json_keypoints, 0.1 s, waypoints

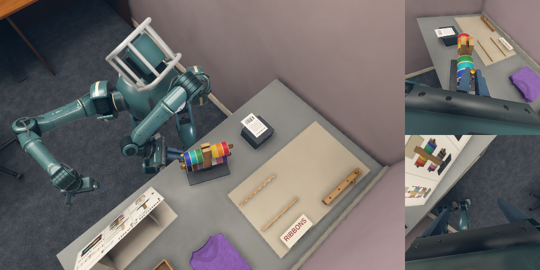R 432 -319 162, 0 0 -100, 0 -100 0, 110. L 383 84 261, 10 81 -57, 99 -13 0, 12. Base. Camera 765 116 1274, -41 6 -91, 18 98 -1
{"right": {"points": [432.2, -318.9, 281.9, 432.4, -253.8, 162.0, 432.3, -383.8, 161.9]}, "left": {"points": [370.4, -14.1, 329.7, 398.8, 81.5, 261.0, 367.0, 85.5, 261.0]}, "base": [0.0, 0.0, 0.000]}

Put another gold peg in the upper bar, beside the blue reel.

{"right": {"points": [432.3, -318.5, 281.9, 432.5, -253.4, 162.0, 432.4, -383.4, 161.9]}, "left": {"points": [366.9, -25.1, 314.4, 393.0, 70.3, 245.0, 364.4, 73.8, 245.0]}, "base": [-0.4, 0.2, 0.000]}
